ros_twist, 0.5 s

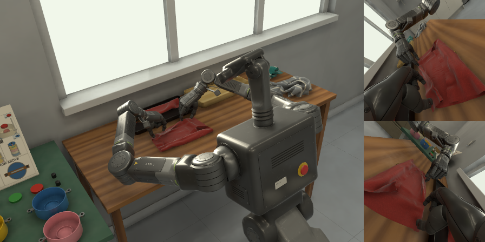R 640 -78 21, 11 15 -98, 3 99 16, 25, tips 15 19 124, 15 75 126, 6 44 74, -10 40 66, -21 39 59. L 621 97 22, 11 -15 -98, -6 99 -16, 26, tips 14 -19 125, 15 -75 125, 6 -44 74, -10 -40 66, -21 -39 59. Base. Camera -550 696 937, 71 -44 -55, -56 -82 -6

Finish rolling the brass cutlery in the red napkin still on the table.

right_twist: {linear: {x: 0.000, y: 0.000, z: -0.005}, angular: {x: 0.00, y: 0.00, z: 0.00}}
right_gripper: {position: 0.025}
right_thumb: {thumb_x: 0.000, thumb_y: 0.000, thumb_z: 0.000}
right_index: {index_x: 0.000, index_y: 0.000, index_z: 0.000}
right_middle: {middle_x: 0.000, middle_y: 0.000, middle_z: 0.000}
right_ring: {ring_x: 0.000, ring_y: 0.000, ring_z: 0.000}
right_little: {little_x: 0.000, little_y: 0.000, little_z: 0.000}
left_twist: {linear: {x: 0.004, y: -0.001, z: -0.006}, angular: {x: 0.00, y: 0.00, z: 0.00}}
left_gripper: {position: 0.026}
left_thumb: {thumb_x: 0.000, thumb_y: 0.000, thumb_z: 0.000}
left_index: {index_x: 0.000, index_y: 0.000, index_z: 0.000}
left_middle: {middle_x: 0.000, middle_y: 0.000, middle_z: 0.000}
left_ring: {ring_x: 0.000, ring_y: 0.000, ring_z: 0.000}
left_little: {little_x: 0.000, little_y: 0.000, little_z: 0.000}
cmd_vel: {linear: {x: 0.000, y: 0.000}, angular: {z: 0.000}}
